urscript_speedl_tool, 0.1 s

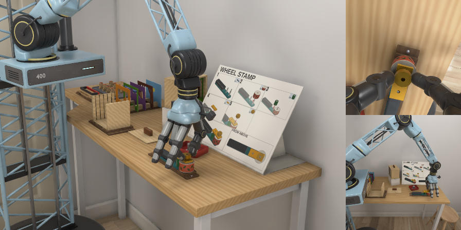R 43 534 1322, 0 100 0, -72 0 -69, 24, tips 0 -25 176, 30 105 172, 0 22 178, -30 103 173. Base. Camera 609, 0 30 95, 100 0 0

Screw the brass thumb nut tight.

speedl(in_tool([-0.003, 0.001, -0.013, -0.03, 0.02, -1.81]), a=5)
rq_move(213)
set_thumb([0.000, 0.000, 0.000])
set_index([0.000, -0.007, 0.012])
set_middle([0.000, 0.000, 0.000])
set_ring([0.000, -0.019, 0.013])
set_base([0.000, 0.000, 0.00])
